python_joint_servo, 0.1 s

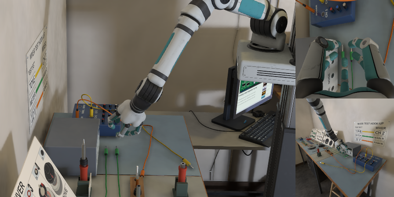R joints -49 62 82 -53 52 -43, 571 351 100, 46 -43 -78, -50 59 -63, 40, tips 0 -28 146, 26 -9 146, 16 23 147, -17 22 146, -26 -9 147. Torso joints 838. Camera 242 1944 853, 14 -92 -36, -99 -16 5
arm.servo_j([-0.857, 1.075, 1.427, -0.921, 0.909, -0.757])
arm.gripper.move(0.040)
arm.move_thumb(0.000, -0.028, 0.146)
arm.move_index(0.026, -0.009, 0.146)
arm.move_middle(0.016, 0.023, 0.147)
arm.move_ring(-0.017, 0.022, 0.146)
arm.move_little(-0.026, -0.009, 0.147)
torso.move(0.838)

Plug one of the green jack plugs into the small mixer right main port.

arm.servo_j([-0.887, 1.197, 1.236, -0.837, 1.070, -0.779])
